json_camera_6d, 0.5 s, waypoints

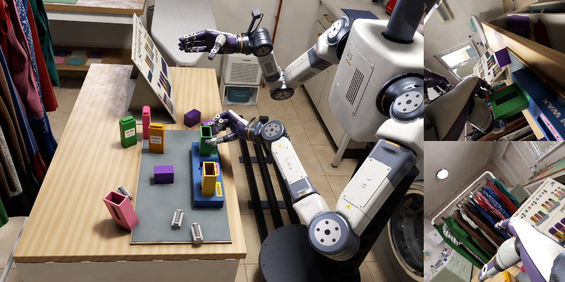R -46 -281 1074, -65 53 -55, -76 -52 40, 96, tips 15 -12 123, 21 106 124, 4 106 125, -13 107 122, -28 104 102. L -11 -23 1117, -97 23 10, 7 62 -78, 46, tips 14 -5 124, 15 -87 125, 6 -44 66, -10 -42 58, -22 -41 52. Base. Camera 796, 9 -78 -62
{"right": {"position": [-0.046, -0.281, 1.074], "rotation": [0.071, -0.672, -0.737, -0.760, -0.516, 0.396], "gripper": 0.096, "thumb": [0.015, -0.012, 0.123], "index": [0.021, 0.106, 0.124], "middle": [0.004, 0.106, 0.125], "ring": [-0.013, 0.107, 0.122], "little": [-0.028, 0.104, 0.102]}, "left": {"position": [-0.011, -0.023, 1.117], "rotation": [0.241, 0.747, 0.620, 0.066, 0.624, -0.778], "gripper": 0.046, "thumb": [0.014, -0.005, 0.124], "index": [0.015, -0.087, 0.125], "middle": [0.006, -0.044, 0.066], "ring": [-0.010, -0.042, 0.058], "little": [-0.022, -0.041, 0.052]}, "base": [0.000, 0.000, 0.000]}

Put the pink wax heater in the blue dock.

{"right": {"position": [-0.046, -0.281, 1.074], "rotation": [0.071, -0.672, -0.737, -0.760, -0.515, 0.397], "gripper": 0.096, "thumb": [0.015, -0.012, 0.123], "index": [0.021, 0.106, 0.124], "middle": [0.004, 0.106, 0.125], "ring": [-0.013, 0.107, 0.122], "little": [-0.028, 0.104, 0.102]}, "left": {"position": [-0.004, -0.028, 1.113], "rotation": [0.241, 0.747, 0.620, 0.065, 0.624, -0.778], "gripper": 0.045, "thumb": [0.014, -0.006, 0.124], "index": [0.015, -0.087, 0.125], "middle": [0.006, -0.044, 0.074], "ring": [-0.010, -0.041, 0.064], "little": [-0.022, -0.040, 0.058]}, "base": [0.000, 0.000, 0.000]}
